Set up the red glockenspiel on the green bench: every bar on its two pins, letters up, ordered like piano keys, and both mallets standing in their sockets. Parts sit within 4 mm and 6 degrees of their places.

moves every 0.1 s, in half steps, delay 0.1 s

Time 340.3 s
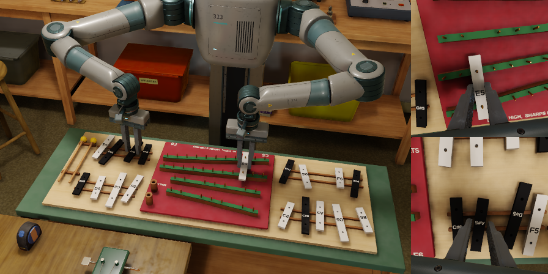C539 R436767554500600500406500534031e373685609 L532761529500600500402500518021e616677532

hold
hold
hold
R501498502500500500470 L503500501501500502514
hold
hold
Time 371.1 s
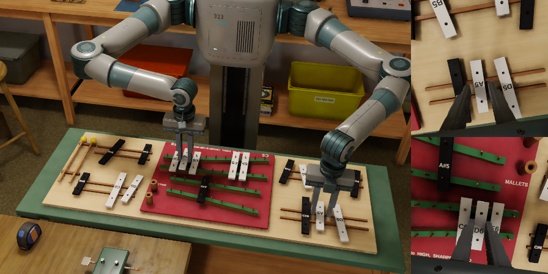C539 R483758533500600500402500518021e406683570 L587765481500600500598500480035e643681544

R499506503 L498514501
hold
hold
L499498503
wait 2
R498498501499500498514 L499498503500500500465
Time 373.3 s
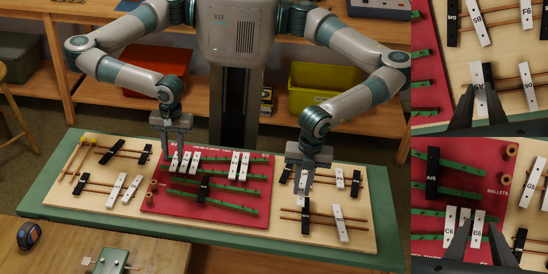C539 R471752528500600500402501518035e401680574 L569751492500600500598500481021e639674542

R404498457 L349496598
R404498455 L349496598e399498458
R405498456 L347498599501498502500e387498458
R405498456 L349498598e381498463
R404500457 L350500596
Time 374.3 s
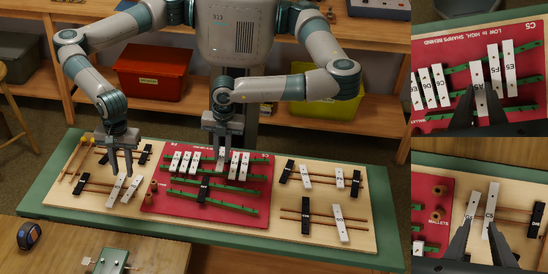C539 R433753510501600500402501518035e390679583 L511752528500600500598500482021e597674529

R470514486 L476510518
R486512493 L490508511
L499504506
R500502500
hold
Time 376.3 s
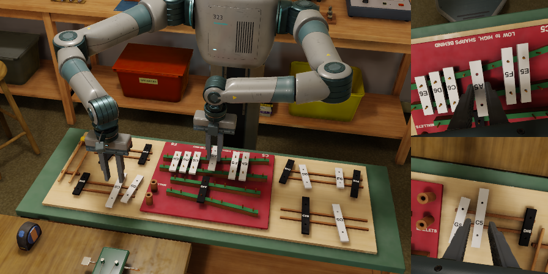C539 R428756507500600499402501518035e390681584 L507754531500600500598500483021e591676528

R502524503 L504514502
R502528503 L504518502
R501530502 L506518501
R501532502 L504518502
R501530502 L504518502
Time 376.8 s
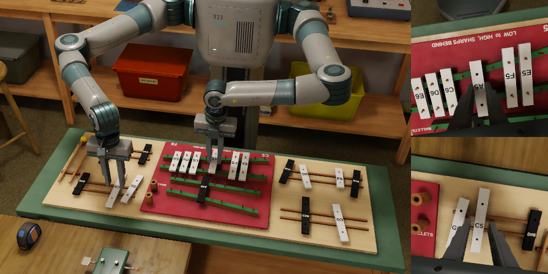C539 R428761507500600500402500518035e391683583 L507757531500600500598500483021e592678528

R502526503 L504516502
R502522503 L503512501
R502516503 L503508501
R501510502 L501506502
R503506501
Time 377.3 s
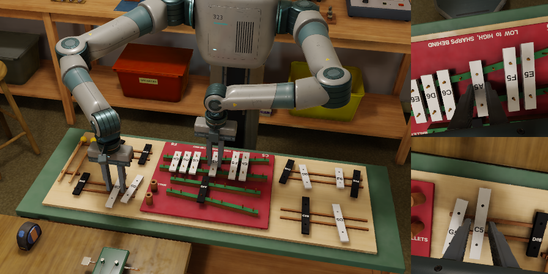C539 R428767507500600500402500518035e391686583 L507761531500600500598500483021e592680528

hold
hold
hold
R501496502500500500465 L502498503500500500514
hold
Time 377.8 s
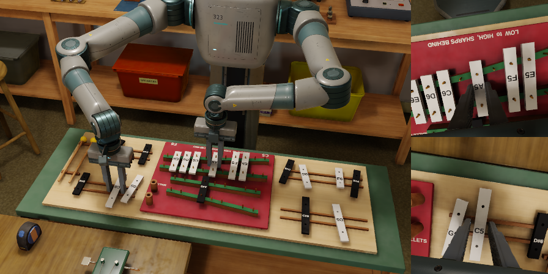C539 R428768507500600500402500518034e391687583 L507761531500600500598500483027e591680528

hold
L503498501
hold
R502490503 L503492501
R502480503 L503482501
R504462502 L503468501
R504446502 L504458502
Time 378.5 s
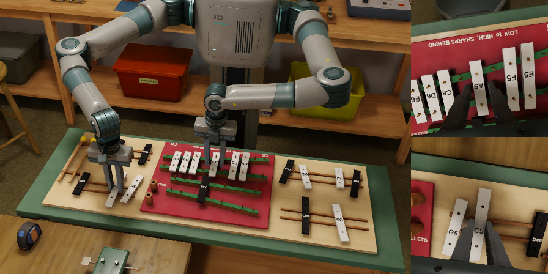C539 R428766507500600500402500518022e391686583 L507760531500600500598500483035e592680528

R517434504 L514456500
R530430507 L528462499500502500500e523474502
R561438510501500502500 L556474495e555480505
R595452518 L583486489500504500500e582486509
R627468523 L614494486500504500500
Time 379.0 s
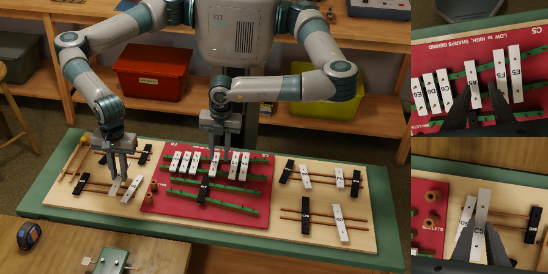C539 R434754508500600500402500518022e391681582 L513753530500600500598500482035e596675528

R653482527 L637498483500506500500
R667492530 L652500481500506500500
R674498533 L656500480500506500500
R674498533 L659500481500506500500e646498556
R674498533e597500433 L657498482500506500500
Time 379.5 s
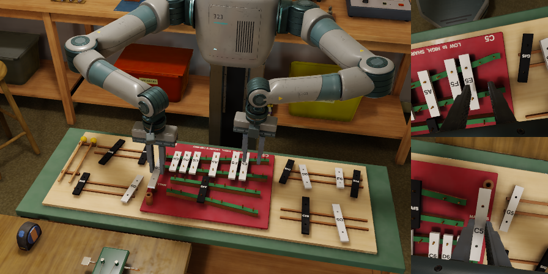C539 R465751513499600500402499518022e402679572 L541753526499600500598501478035e622674534

R674498533 L657498482499506498500e633496569
R674498533e612500437 L657498482499506498500
R674496533 L656496480499506498500
R672500534 L657500482502506499500e613502587
R673498531 L656498480502506499500
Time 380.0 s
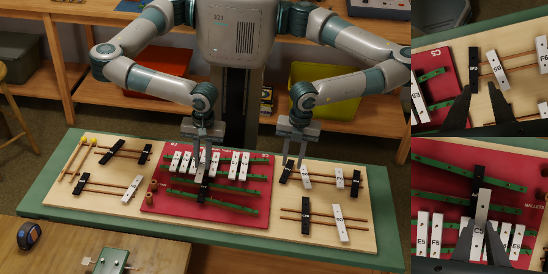C539 R501752519499600501402499518022e423679559 L573753522499600500596501474035e650674549

R671498533 L656498480499506498500
R669502534 L655500481499506498500
R661502532 L653498482499508498500
R640504529 L643500482
R615508523 L629504486499506498500
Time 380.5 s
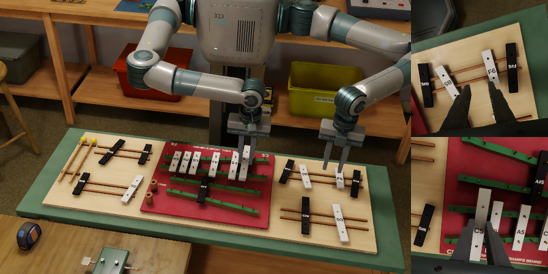C539 R535752525499600501402498518022e452680551 L605753517499600500595501469035e670675568

R578510518 L602508489
R547510510 L573512491
R520508506 L542512495
R507506503 L519510497
hold
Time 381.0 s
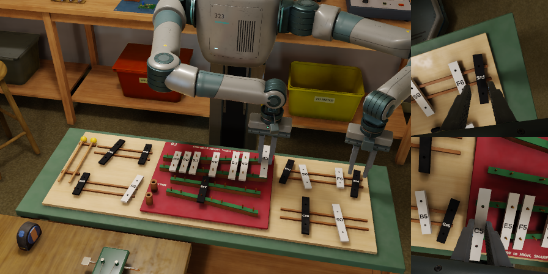C539 R549754528499600501402499518022e467681549 L622755515499600500594501467035e678677579

hold
hold
hold
L498498504
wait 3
R495498503 L497496502
L495496503
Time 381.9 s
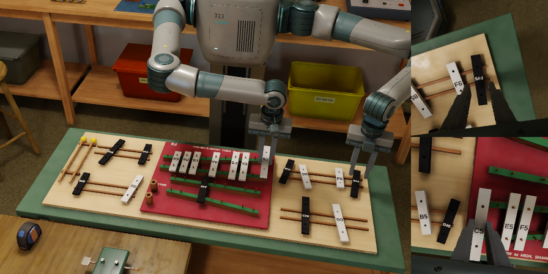C539 R549755528499600501402499518022e467682549 L623756515500600499594500467035e678677579

R495498503
hold
hold
hold
R498502504 L499506503
R498506504 L499514503500502500500
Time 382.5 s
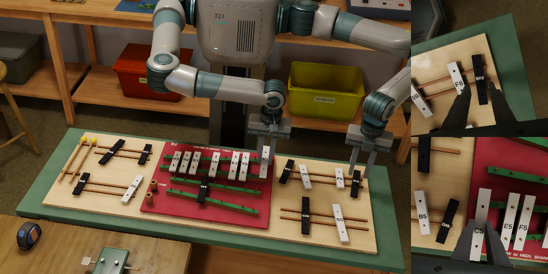C539 R549755528499600501402499518022e467682549 L623756515500600499594500467035e678677579

R498512504499500498500 L500524504
R498516501 L502530506e497502492
R499520503 L502534506502500499500
R499520503 L500534504
R498518504 L500532504
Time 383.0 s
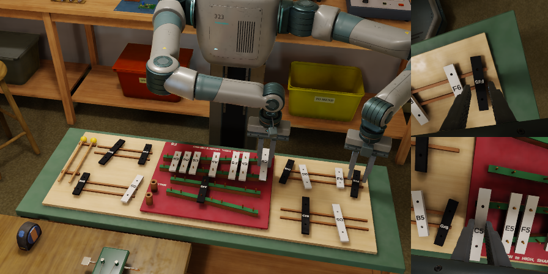C539 R549758528500600500402500518022e466684549 L623762515500600500594500466035e678678579

R498514504 L499528503
R497510502 L498520504
R498506501 L498514504
hold
hold
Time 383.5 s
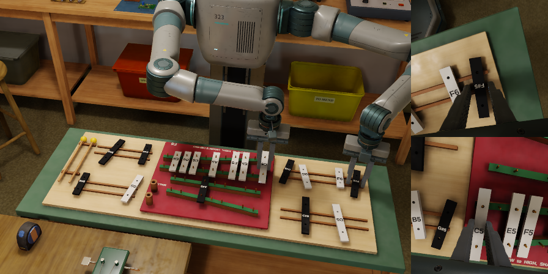C539 R548761528500600500402500518022e466686550 L623767515500600501594500467035e677679578

hold
hold
R499498503500500500514 L499496503500500500465
hold
hold
L498498501
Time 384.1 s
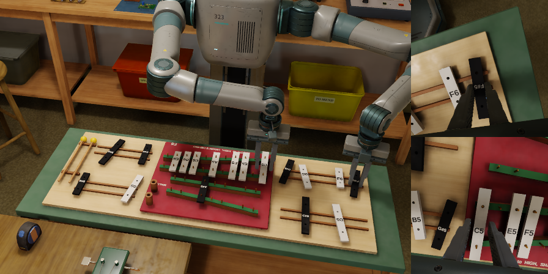C539 R549761528500600500402500518036e467686550 L623767516500600501594500466021e677679578

R497494502 L498492501
R497486502 L498484501
R497472502 L498468501
R498458504 L497450502
R489454502 L489436502
R478458500 L476430499
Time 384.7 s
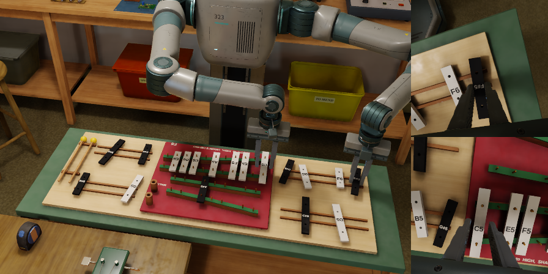C539 R548758528500600500402500518036e466684549 L623763515500600500594500466021e678678578

R452470493499502498500 L449434495500498500500
R420482487499504498500 L416446488500496500500
R388492482500506500500 L379462483500494500500
R362496477500506500500 L350476478500494500500e418484398
R345498474500506500500 L332488475500494500500e402486389
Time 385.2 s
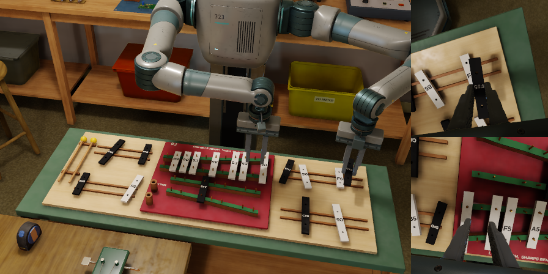C539 R538752526500600500402500520036e455681550 L612752513500600500595500468021e673675571

R338498474500506500500 L323494473500492500500e386486386
R335498473500506500500 L322496475501492502500
R335498473501508502500 L322496475499492503500
R335498473501508502500 L321494473498492501500
R335498473501508502500 L321496473498492501500e350500411
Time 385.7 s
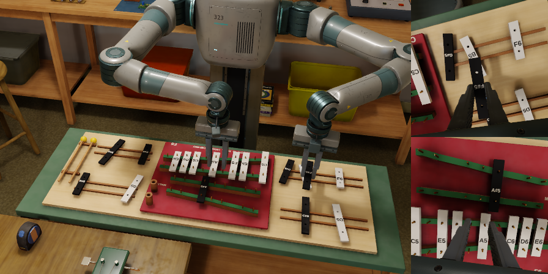C539 R506752520501600500403501524036e428680557 L577751507500600501596500473021e650673549

R333498474500506500500 L319496474498492501500e341500419
R332498473500506500500 L319496474498492501500e340498432
R333498474498506501500 L322496475498494501500
R335498473498508501500 L327498476498494501500
R345498474 L346500478498494501500
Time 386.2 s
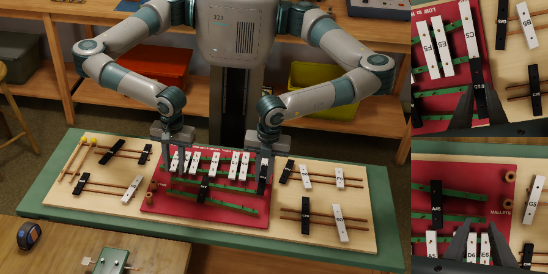C539 R472753514501600500404501529036e407680569 L540750501500600501598500479021e619673533

R358502475501506502500 L372506483498494501500
R383508480501506502500e464502533 L408508486e401510487
R413512487e476504522 L444510491
R447512491e487504513 L472508497
R473512496e496508505 L490508499
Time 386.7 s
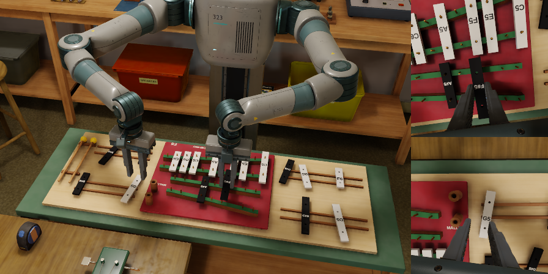C539 R444754509501600500405501533036e395680578 L515752498500600501598500482021e594674528

R490506499e502508499 L498504501
Re502504499
R501500502
hold
hold
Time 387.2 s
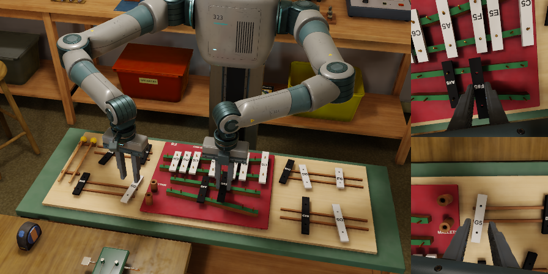C539 R440756508500600500406500533036e394681580 L514753497499600501598501482021e593676528

hold
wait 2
R504498502 L504498502
R506498501 L506500501
hold
hold
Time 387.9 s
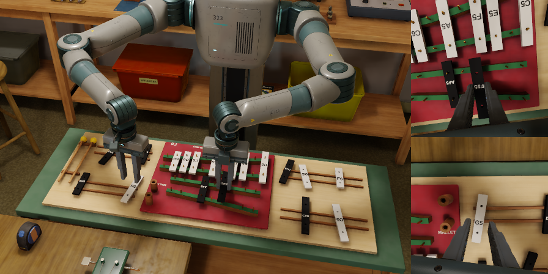C539 R441756508500600500406500533036e394681579 L514753497499600500598501482021e593676528

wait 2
R502506503 L501502502
R502514503 L501508502
R502524503 L501516502
R501530502 L501520502
R501534502 L499522503
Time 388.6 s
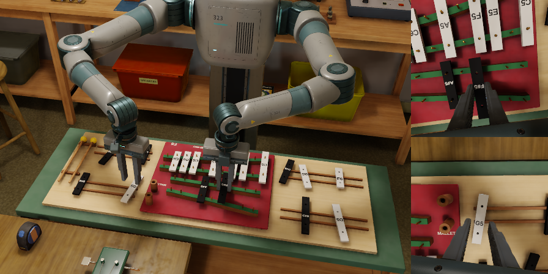C539 R441758508500600500406500533036e394682579 L514755497500600501598501482021e593677528

R499536503498502501500 L499524503
R500534504 L501522502e490510499
R502530503 L501520502
R501522502 L501512502
R501516502 L501510502
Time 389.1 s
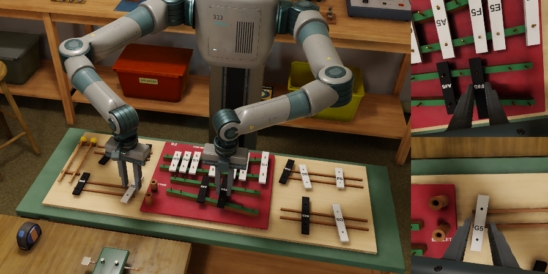C539 R441765508500600500406500534036e395686579 L514760497500600501598500482021e593679528

R501508502
hold
hold
hold
R501496502500500500465 L502498503500500500514
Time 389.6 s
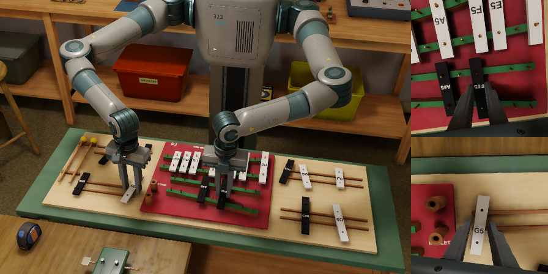C539 R441767508500600500406500534036e395687579 L514761497499600500598501482021e592680528

hold
hold
hold
L503496501
R504488502 L503490501
R504478502 L503480501
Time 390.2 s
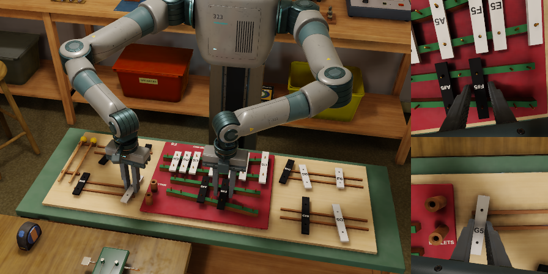C539 R441767508500600500406500534022e395687579 L514761497500600501598501482035e592680528

R504458502 L501466502
R505444504 L504456502
R514432507500498500500 L512454500
R534430512 L527462497
R565440520500496500500 L550476489
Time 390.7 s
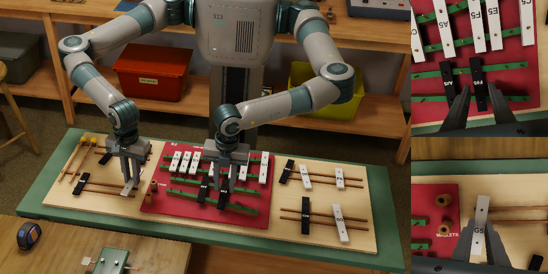C539 R442758509500600499406500534022e394683579 L515754497500600500598501482035e593676528

R598454530500494500500 L573488484
R628472539500492500500 L597496478e573496510
R647486548500490500500 L614498474
R660494552502490499500 L624498470
R665496553502488499500 L626498471
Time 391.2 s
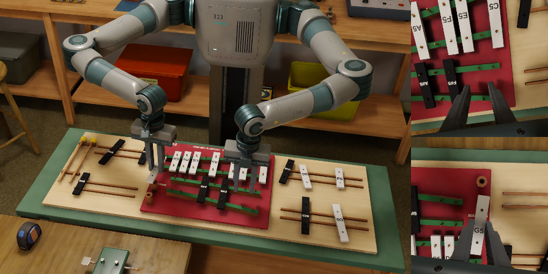C539 R464751515500600499404500529022e400679574 L531752493499600500598501482035e606675530

R668498554502488499500e595502437 L628498470
R666498555500488500500e600498438 L628498470
R662500552500490500500 L626498471e578498528
R654502551500490500500 L625500472
R631504544502492499500 L613500472
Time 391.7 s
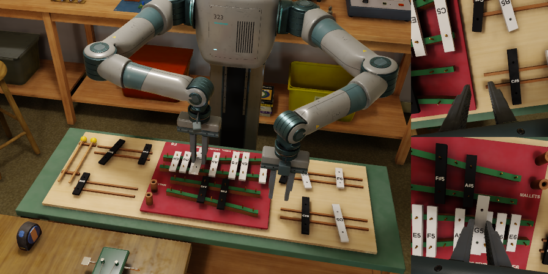C539 R498752525499600499402499521022e418679562 L557753486499600501598501482035e625675535

R604506535501494497500 L601504475
R568510525501496497500 L577510483
R539510516 L553512490
R517508508 L530512495
R505506504 L513510499
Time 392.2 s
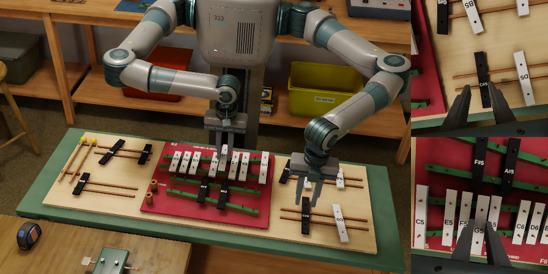C539 R515753531500600500402500518022e434681555 L575754482499600501598501482035e636676540

L504506500
hold
hold
R499498503
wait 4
R497498502 L495496503
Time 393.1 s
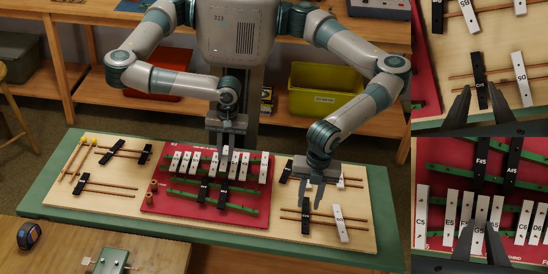C539 R516754531500600500402500518022e434682555 L576756481499600501598501482035e637677540

R495498503 L493496504
hold
hold
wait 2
R498502501 L499504503
R498506501498500501500 L501512502
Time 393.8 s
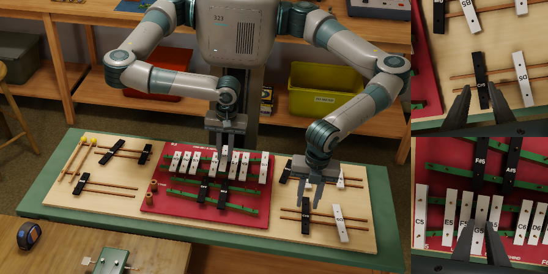C539 R515754531500600500402500518022e434682555 L575756481499600501598501482035e636677540

R500510500 L502524503499498498500
R500512500 L504530502e493512497
R500514500 L502536503e493514497
R500514500 L501536502
R498514501 L499534503
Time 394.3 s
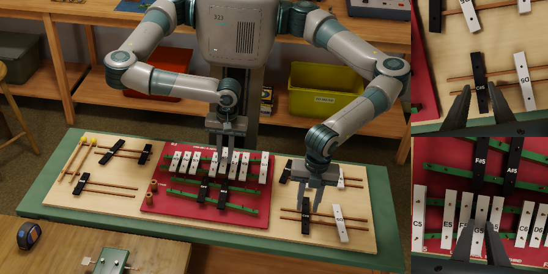C539 R516756530500600500402500518022e435683555 L576760481500600500598500483035e636679540

R498512501 L499528503
L499520503
R499506503 L499514503
hold
hold
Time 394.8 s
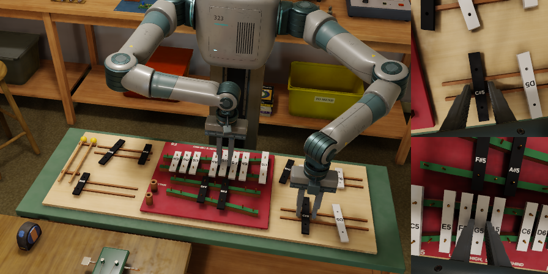C539 R516759530500600499402500518022e435685555 L576766481500600500598500483035e636682540

hold
hold
R498498504500500500514 L498498504500500500465
hold
hold
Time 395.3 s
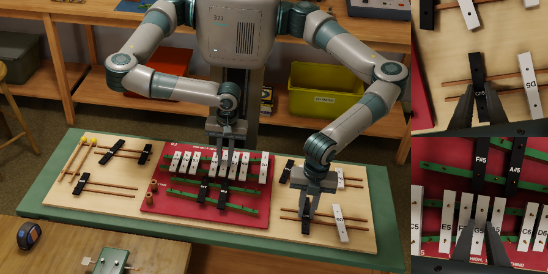C539 R516759530500600499402500518035e435685555 L576767481500600500598500483021e636682540

R498498501
R498494501 L498492501
R498488501 L498484501
R498478501 L498468501
R498468504 L499450503
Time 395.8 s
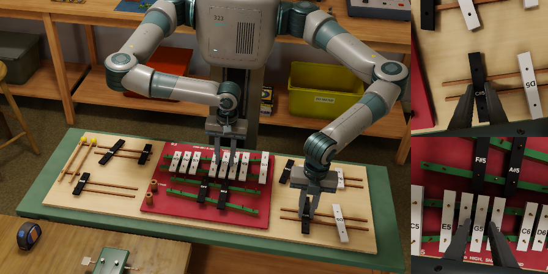C539 R516759530499600500402500518036e435684555 L576766481500600500598500483021e636682540

R492464503 L496436505498496501500
R484466501 L493428504500486500500
R462474496 L486434504500468500500e490466495
R436486493 L477446508500448500500
R407494489 L466462510500426500500
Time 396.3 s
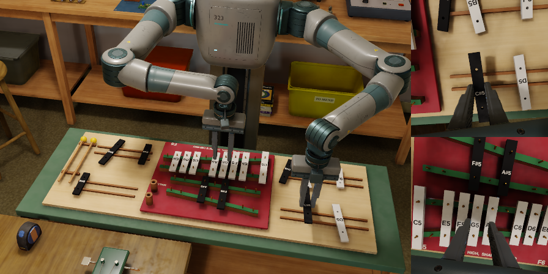C539 R512753530499600499402500518036e433681556 L575754482500600500600500493021e637677540

R383498485 L457480514500408500500
R366498484 L451490513500394500500e465494482
R358498482 L449494514502386499500
R353498483 L449496514500384500500
R352498481 L449496514500382500500
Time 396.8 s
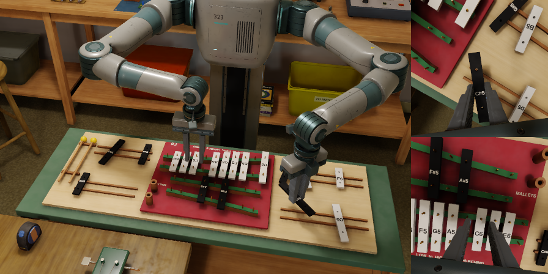C539 R488752526500600499402500518036e414680564 L566751484500600500582500558021e632673538

R350498482 L449498514500382500500e464498485
R350498482 L449498514500382500500e461494484
R350498482 L448496515500382500500
R352498481 L449496516500382500500
R353496483 L449496516501382502500
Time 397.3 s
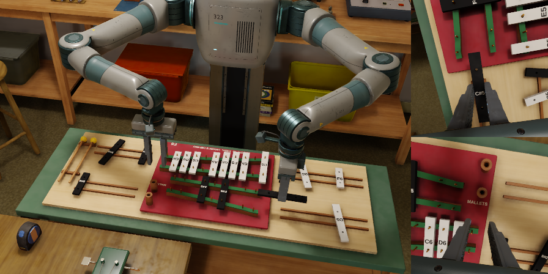C539 R457752522500600500402500518036e396680578 L556751486500600500513500599021e626672536

R353498483e449494554 L450498515501382502500e460496486
R353498483 L452498514501380502500
R354498480 L451498513500380500500
R355496482500502500500 L452498514500384500500
R357496481 L452500514500388500500
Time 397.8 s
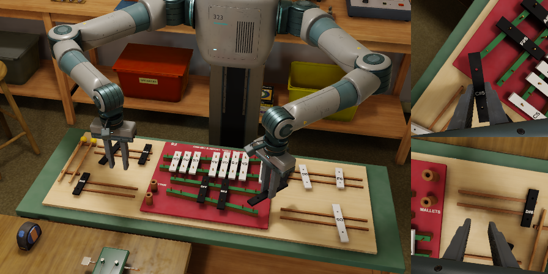C539 R427752518500600500402500518036e384679590 L546751488499600500435500576021e619671533

R363498484 L458504513501400502500e462502489
R379502485 L466506510501416502500e469500492
R403506489499500503500 L477508508501438502500
R431512492 L487510506500462500500
R459514495 L493510504500480500500
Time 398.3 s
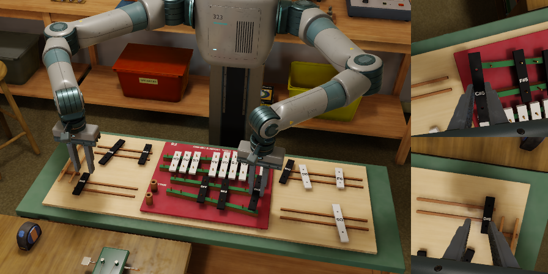C539 R402753514501600500402501518036e380679597 L538752490499600500403499524021e613671531

R480512499 L499508503
hold
R498502501
hold
hold
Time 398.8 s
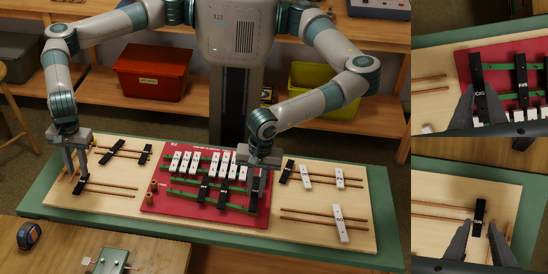C539 R398755514500600500402500518036e379681597 L537754491499600500402500519021e612672531

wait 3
R506496501 L504498502
L506498501
R506496501
hold
R504496502
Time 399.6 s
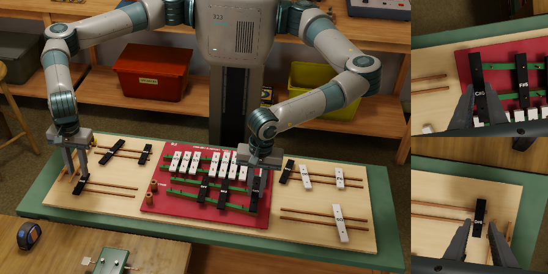C539 R398755514500600500402500518036e380681597 L538754490499600500402500519021e612672531

hold
hold
R501504502 L503502501500498500500
R501510502 L503506501
R503520501 L503512501
R503524501 L501514502
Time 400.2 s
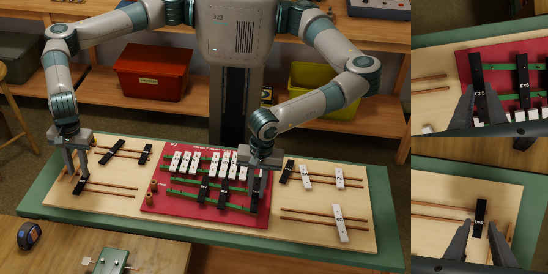C539 R398756514500600500402500518036e380681597 L538754490500600500402500518021e612673531

R504530502 L501516502
R504530502 L501516502
R502530503 L501516502499498498500
R503528501 L501516502
R501526502 L501516502
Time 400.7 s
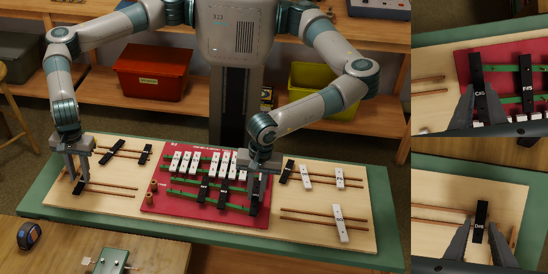C539 R399763514500600500402500518036e380684596 L538758490500600500402500517021e612675531

R501522502 L503514501500500500500
R501516502
L502504503
R501504502
L502500503
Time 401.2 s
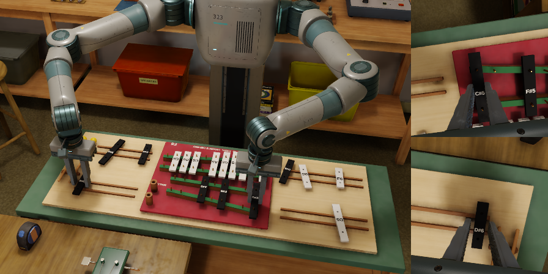C539 R399767513500600500402500518036e380686596 L538761490500600500401500517021e611676531

hold
hold
hold
R504496502500498500465 L501498502500500500514
hold
hold
